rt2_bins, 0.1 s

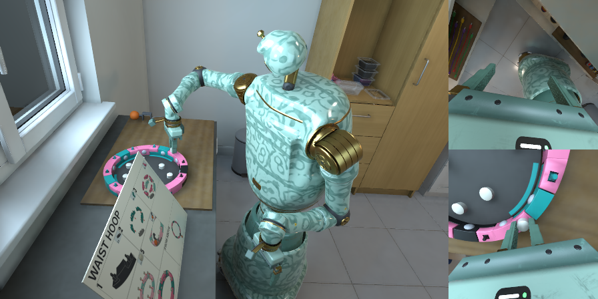R 382 -338 843, 1 0 -100, -1 -100 0, 23. L 254 237 690, 0 0 -100, 0 -100 0, 110. Base. Camera 697 665 1533, -42 -73 -54, -89 45 8

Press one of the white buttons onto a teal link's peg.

0 128 128 126 128 128 128 253 128 128 128 128 128 128 0 128 128 128
